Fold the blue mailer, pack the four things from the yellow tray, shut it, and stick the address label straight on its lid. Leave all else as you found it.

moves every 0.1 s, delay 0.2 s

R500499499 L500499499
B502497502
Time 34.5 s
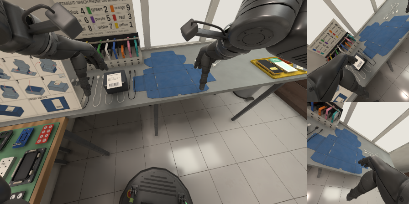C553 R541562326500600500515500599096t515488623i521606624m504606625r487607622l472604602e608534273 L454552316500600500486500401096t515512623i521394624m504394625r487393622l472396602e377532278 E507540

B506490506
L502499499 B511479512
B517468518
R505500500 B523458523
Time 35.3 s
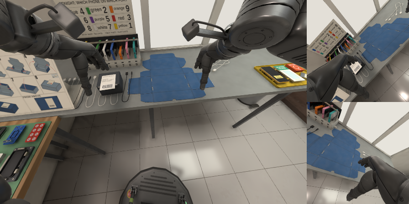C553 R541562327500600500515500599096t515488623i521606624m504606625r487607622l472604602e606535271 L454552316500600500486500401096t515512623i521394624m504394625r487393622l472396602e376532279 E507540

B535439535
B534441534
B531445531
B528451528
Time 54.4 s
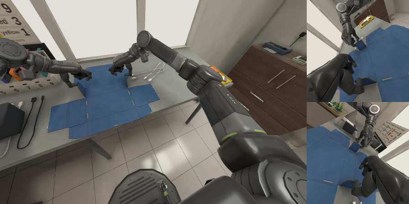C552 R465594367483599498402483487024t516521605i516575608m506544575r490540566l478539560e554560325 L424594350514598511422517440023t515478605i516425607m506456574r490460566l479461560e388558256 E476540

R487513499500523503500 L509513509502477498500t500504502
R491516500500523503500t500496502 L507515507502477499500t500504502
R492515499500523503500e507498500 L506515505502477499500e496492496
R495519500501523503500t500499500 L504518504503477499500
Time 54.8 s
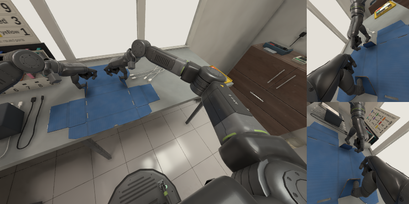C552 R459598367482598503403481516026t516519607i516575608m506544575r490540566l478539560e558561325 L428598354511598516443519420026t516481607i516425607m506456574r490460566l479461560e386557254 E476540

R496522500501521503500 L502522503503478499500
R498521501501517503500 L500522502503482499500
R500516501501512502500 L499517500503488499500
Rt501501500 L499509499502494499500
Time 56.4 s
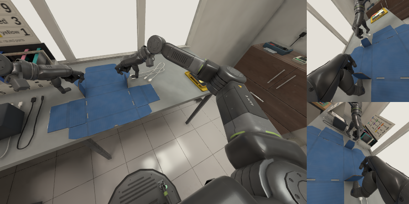C552 R477591362480598502402480503026t517519606i516575608m506544575r490540566l478539560e573558323 L419591338513598516434520427026t516481606i516425607m506456574r490460566l479461560e377554241 E476540

R539514449499482498500 L512514437498518501500e488508461
R536516447500482499500 L516516438498517501500e491507463
R535518447500483499500 L517518438499517500500e493506463
R531523450500485499500 L517523442499516500500
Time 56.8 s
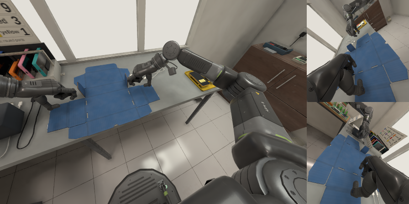C552 R493594345482598497404482481026t517519606i516575608m506544575r490540566l478539560e589560317 L420594314515598511419519444026t516481606i516425607m506456574r490460566l479461560e371556225 E476540

R525529457499487499500 L515528451499514500500
R515528472499492499500 L510528470
R506522487499496499500 L506523487499504500500
R501512496 L503513497
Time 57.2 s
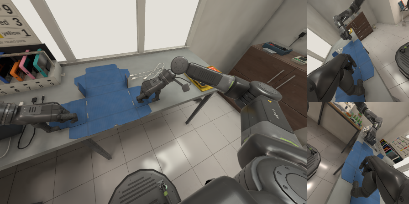C552 R503603328483598494409482463026t517519606i516575608m506544575r490540566l478539560e600563310 L425603295516598508410518461026t516481606i516425607m506456574r490460566l479461560e368559213 E476540

hold
hold
hold
R500505499 L501505499
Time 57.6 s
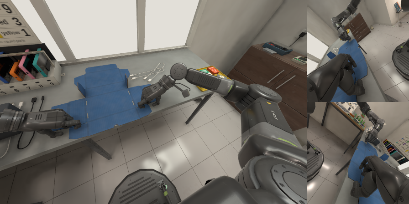C552 R504608326484599493409483462026t517519606i516575608m506544575r490540566l478539560e602565308 L426608293517598507409518462026t516481606i516425607m506456574r490460566l479461560e368561211 E476540

R500511500 L501510499
R500513499 L501513500500499501500
R499510499 L502509501
R493505497 L508504503
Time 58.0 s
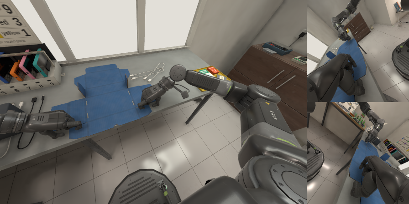C552 R504610326484599493409483462026t517519606i516575608m506544575r490540566l478539560e601565308 L426610293516598507409518462026t516481606i516425607m506456574r490460566l479461560e368561211 E476540

R489502495 L512502504
R490502495t500500501 L511502504
R495500497 L506501502
R497495497 L504495500
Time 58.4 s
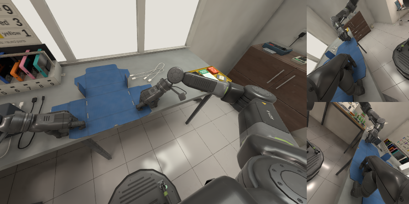C552 R501612326484599494409483462026t517518606i516575608m506544575r490540566l478539560e600567310 L428612295515599507409517461026t516482606i516425607m506456574r490460566l479461560e369563213 E476540

R496489497t499501500 L505489500
R495483496 L506482501
R495480496t499503499 L506480501e499490504
R495485495t498504498e498493503 L506485501t500496498e500493505
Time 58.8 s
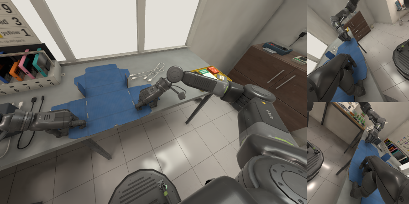C552 R501610325485599493409484462029t517516608i516575608m506544575r490540566l478539560e599566309 L429610295515599507409517461028t517484607i516425607m506456574r490460566l479461560e369562214 E476540

R496492496 L505492500
R497496497t499505498 Lt499496498
Rt499505498 Lt499496498
Rt499505497
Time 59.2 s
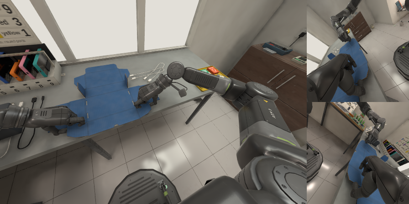C552 R500605325485599494409484462029t516516607i516575608m506544575r490540566l478539560e599564311 L430605295515599507409517461028t517483607i516425607m506456574r490460566l479461560e369560214 E476540

Rt499506497
Rt500505498
R497500497t500505498 Lt500496498
hold
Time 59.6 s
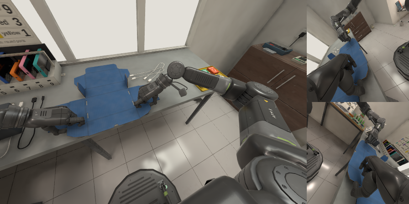C552 R500605325485599494409484462027t516518606i516575608m506544575r490540566l478539560e599564311 L429605295515599507409517461027t516482606i516425607m506456574r490460566l479461560e368560214 E476540

R495497496 L505497501t501496499
R491489495 L510489503t500496499
R486482493500499501500 L515482505
R481480491t499503499 L519479507
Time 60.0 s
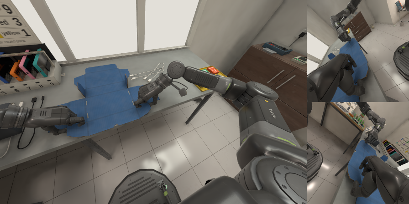C552 R500604325485599494409484462026t517519606i516575608m506544575r490540566l478539560e599564311 L430604295515599507409517461027t517482606i516425607m506456574r490460566l479461560e368560214 E476540

R479483490500502501500 L521483509500498499500
R477487491499509500500t498501500 L522487512499491499500
R475491493499516500500t498500501 L523490513500484499500
R474494493500521501500t498499501 L523494515500480500500t499500501
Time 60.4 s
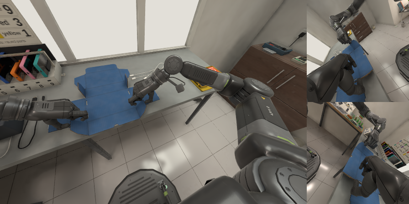C552 R493597323484599494409483463023t517522605i516575608m506544575r490540566l478539560e595562314 L435597298515599507410517459024t517479605i516425607m506456574r490460566l479461560e369558219 E476540

R475497493500522501500t498498501 L522498515501478500500e502489512
R477502494500523501500t499497502e493493505 L520502514500477500500t499501501
R480506495500523501500 L517506512501477499500t499502502
R483511497500523502500t499497502 L513510510501477498500t499504502
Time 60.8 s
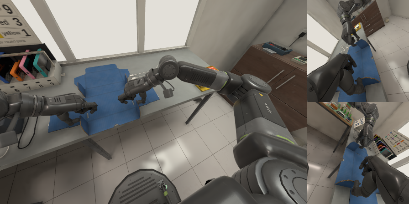C552 R484594321483599498402483487023t515521605i516575608m506544575r490540566l478539560e592560316 L443595304512599511423516438023t517478605i516425607m506456574r490460566l479461560e370555223 E476540

R487514498500523502500t499496502 L510513508502477498500
R490516499500523503500t500496502 L508514507502477498500t499504501
R492515499501522503500t501497501 L506515505503477499500
R495520500501522503500 L503520505503477499500
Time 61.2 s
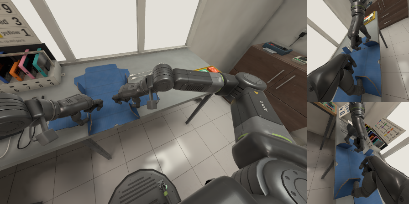C552 R478599320482598503403482517026t515518607i516575608m506544575r490540566l478539560e589560317 L448598307510598515445518419026t516481607i516425607m506456574r490460566l479461560e371554227 E476540

R496522501501521503500t501499500 L502522504504479499500
R499520502501517503500t501500499 L500521503503483499500t501500500
R500515502502512503500t501501499 L499515501503488500500
L499507500502494500500
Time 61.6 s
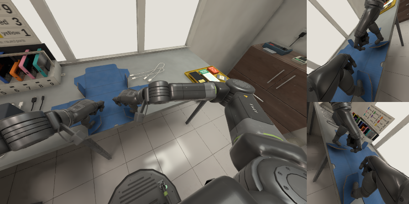C552 R476606321480598509412478542028t516516607i516575608m506544575r490540566l478539560e586567317 L449606309507598521469522407027t515483607i516425607m506456574r490460566l479461560e373561230 E476540

R501500499501501501500t501501500 L499500498501500500500t501499500
R504491500500495499500t501501500 L498491497500506500500
R507483501500489499500 L495483495499511501500
R511475502499483498500t500501500 L492474493498516501500
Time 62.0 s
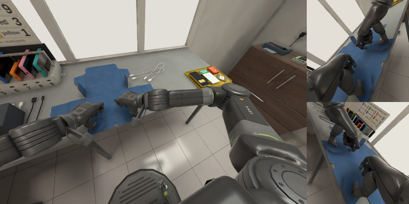C552 R476608322479597512415476547027t517518607i516575608m506544575r490540566l478539560e585571316 L448608309506597523476524406027t516482607i516425607m506456574r490460566l479461560e374566231 E476540

R515470504499479498500 L488470492498520501500
R519468508499478498500 L481469491498522501500
R525470515500478498500t499500500 L471471492498523501500
R532476525500478498500 L460476492498522501500
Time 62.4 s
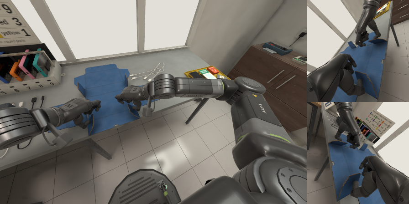C552 R481600322480598507406479528026t517519606i516575608m506544575r490540566l478539560e591563316 L445600307509598519456521413026t517482607i516425607m506456574r490460566l479461560e371558226 E476540

R537484534499478498500 L450483494498522500500
R539495542499477498500 L443494498499523500500
R537504546500477499500 L441504502499524500500
R535513549500476500500e491509505 L441514505500524500500e501510508
